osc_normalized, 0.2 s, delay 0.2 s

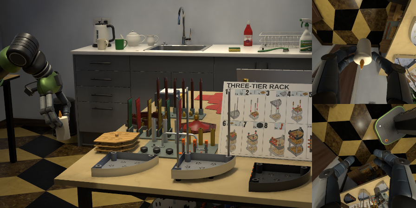R 423 -191 321, 0 0 -100, -89 45 0, 45, tips 0 -31 145, 12 31 147, -12 31 147. L 506 117 264, 32 -10 -94, 11 99 -7, 31, tips 0 24 145, 12 -24 146, -12 -25 146. Base. Camera 1192 -1168 639, -28 93 -22, 96 29 -2

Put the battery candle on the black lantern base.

[0.000, 0.000, 0.000, 0.000, 0.000, 0.000, 0.28, 0.000, 0.000, 0.000, 0.000, 0.000, 0.000, 0.000, 0.000, 0.000, 0.000, 0.000, 0.000, 0.000, 0.000, 0.000, 0.74, 0.000, 0.000, 0.000, 0.000, 0.000, 0.000, 0.000, 0.000, 0.000, -0.005, 0.248, 0.000]
